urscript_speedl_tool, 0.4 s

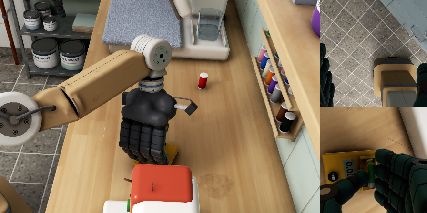R 32 720 562, 6 94 -34, -44 -28 -85, 9, tips 0 -22 180, 43 13 183, 14 13 183, -14 13 183, -43 13 183. L -395 722 1296, 0 100 0, 70 0 -71, 156, tips 0 97 180, 43 -93 183, 14 -93 183, -14 -93 183, -43 -93 183. Camera 782, 5 70 71, 100 -8 0

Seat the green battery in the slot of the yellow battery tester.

speedl(in_tool([0.000, -0.001, 0.003, 0.00, 0.00, 0.00]), a=5) # right
rq_move(245) # right
set_thumb([0.000, -0.007, 0.004]) # right
set_index([0.000, 0.000, 0.000]) # right
set_middle([0.000, 0.000, 0.000]) # right
set_ring([0.000, 0.000, 0.000]) # right
set_little([0.000, 0.000, 0.000]) # right
speedl(in_tool([0.000, 0.000, 0.000, 0.00, 0.00, 0.00]), a=5) # left
rq_move(0) # left
set_thumb([0.000, 0.000, 0.000]) # left
set_index([0.000, 0.000, 0.000]) # left
set_middle([0.000, 0.000, 0.000]) # left
set_ring([0.000, 0.000, 0.000]) # left
set_little([0.000, 0.000, 0.000]) # left
